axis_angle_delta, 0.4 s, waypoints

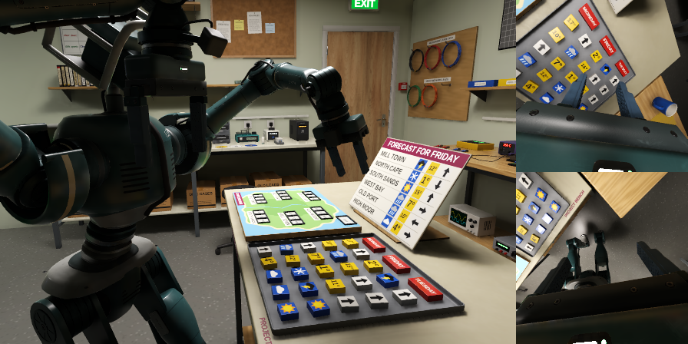R 358 -213 366, 0 0 -100, 0 -100 0, 110. L 544 195 266, 30 19 -93, 92 -31 24, 50. Base. Camera 648 -583 433, -40 89 -22, 92 40 -2

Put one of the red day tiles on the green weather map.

right position: 0.0 0.0 0.0
left position: 5.3 3.2 -12.0; rotation: -0.42 0.19 0.89 24.9
